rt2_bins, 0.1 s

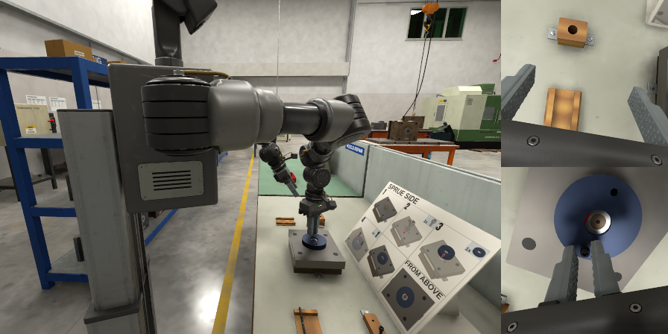R 505 35 97, 0 0 -100, -95 -32 0, 16. L 550 264 172, 53 -24 -82, -41 -91 1, 98. Base. Camera 68 -622 515, 28 93 -23, 96 -29 0

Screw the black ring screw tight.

0 128 128 129 128 128 173 219 128 128 128 128 128 128 27 128 128 128
